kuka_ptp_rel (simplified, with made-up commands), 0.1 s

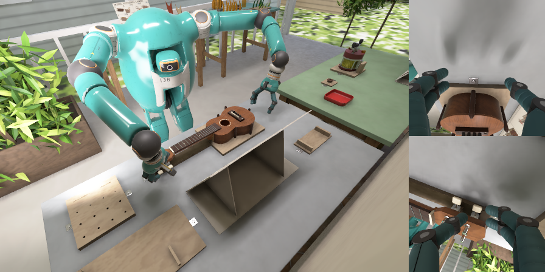R joints 94 45 -102 49 126 -88 80, 526 -262 77, -37 11 -92, 39 -88 -26, 28, tips 0 -23 145, 12 22 146, -12 22 146. L joints 63 85 -69 101 -75 62 28, 427 344 57, 1 -28 -96, 100 5 -1, 89, tips 0 54 145, 12 -53 147, -12 -53 147. Torso joints 478. Base. Camera 995 -347 646, -63 38 -68, 54 84 -3

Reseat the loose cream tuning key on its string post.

R: PTP_REL {A1 1.45, A2 0.91, A3 -1.41, A4 0.83, A5 1.23, A6 -0.28, A7 -0.21}
R: GRIP(45.0)
L: GRIP(89.3)
